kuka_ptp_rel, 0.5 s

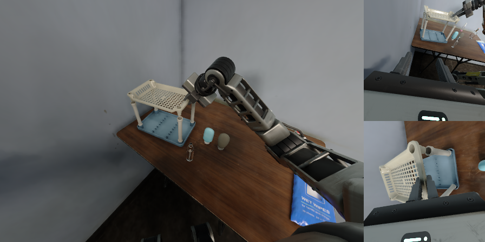R joints 47 27 -34 111 -142 93 90, 538 -125 219, 61 23 -76, -50 -64 -59, 13. L joints 44 120 -75 103 7 60 68, 324 447 262, 62 -69 -38, -74 -67 0, 60. Torso joints 377. Base. Head -11 43. Camera 121 -16 505, 71 -14 -69, -19 -98 0

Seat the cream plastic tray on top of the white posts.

R: PTP_REL {A1 -2.36, A2 0.96, A3 0.58, A4 0.56, A5 0.00, A6 -3.21, A7 -0.94}
R: GRIP(0.3)
